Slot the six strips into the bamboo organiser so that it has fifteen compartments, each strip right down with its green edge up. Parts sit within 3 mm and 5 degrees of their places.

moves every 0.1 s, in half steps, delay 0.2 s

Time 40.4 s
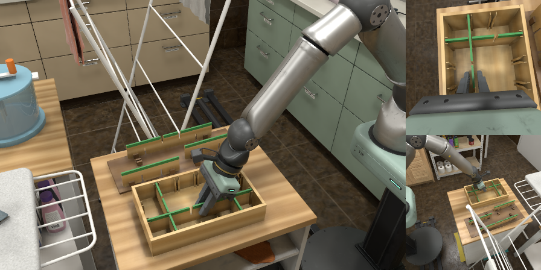C538 R501692414458589483463500593022e585575447

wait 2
R500478500
R497458503
R492442522
R486442545501498498500
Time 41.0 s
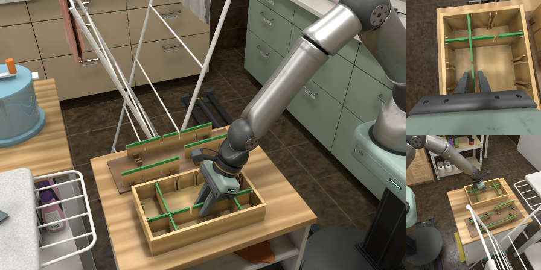C538 R501689414457589483463500593022e587572448

R477454572
R469472591500498500500
R466484599
R467490600498498499500
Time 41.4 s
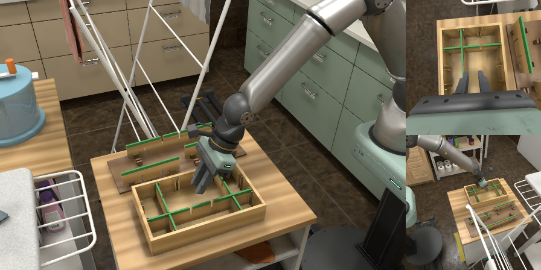C538 R498679423458589484463499593022e588568456

R468496598
R467500600499498502500
R467500600
R467502600500498500500
